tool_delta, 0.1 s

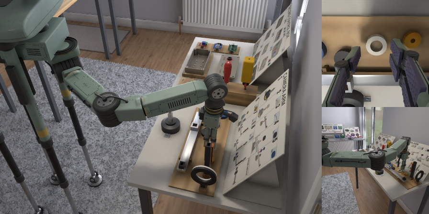R 143 913 853, 0 100 1, -31 1 -95, 49. Base. Camera 975, -3 66 75, 100 5 0

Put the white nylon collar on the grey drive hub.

R499500500500501500500 B500500500
